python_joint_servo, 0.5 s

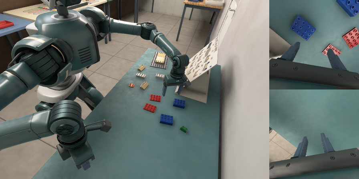R joints 119 106 -109 130 -90 101 -24, 269 -421 151, 0 0 -100, 77 -64 0, 39. L joints 85 16 -96 68 -91 82 -15, 548 74 61, 0 0 -100, -92 -39 0, 82. Torso joints 322. Base. Camera 445 -595 632, -12 74 -66, 98 21 5
right.servo_j([2.069, 1.842, -1.904, 2.277, -1.574, 1.766, -0.415])
right.gripper.move(0.039)
left.servo_j([1.492, 0.285, -1.670, 1.195, -1.596, 1.432, -0.258])
left.gripper.move(0.082)
torso.move(0.322)
base.move(0.000, 0.000, 0.000)

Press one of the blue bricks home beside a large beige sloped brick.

right.servo_j([2.070, 1.843, -1.904, 2.278, -1.574, 1.766, -0.415])
left.servo_j([1.460, 0.080, -1.660, 0.814, -1.585, 1.414, -0.820])
